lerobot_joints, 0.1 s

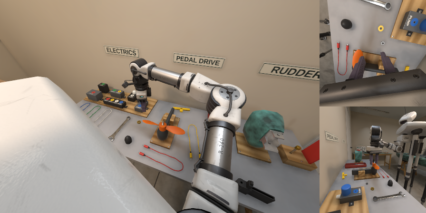R joints -11 106 -88 89 -74 93 -36, 543 455 181, 0 -1 -100, 69 72 -1, 42. Torso joints 600. Base. Camera 233 57 601, 57 51 -64, 67 -74 0
{"j1.pos": -10.7, "j2.pos": 106.3, "j3.pos": -88.3, "j4.pos": 88.9, "j5.pos": -73.6, "j6.pos": 92.8, "j7.pos": -36.1, "grip.pos": 38, "t1.pos": 599.7, "forward.pos": 0.0, "left.pos": 0.0, "turn_left.pos": 0.0}

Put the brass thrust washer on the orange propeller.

{"j1.pos": -16.1, "j2.pos": 102.8, "j3.pos": -91.4, "j4.pos": 83.8, "j5.pos": -77.5, "j6.pos": 90.6, "j7.pos": -44.0, "grip.pos": 38, "t1.pos": 599.7, "forward.pos": -0.1, "left.pos": -0.1, "turn_left.pos": 0.0}
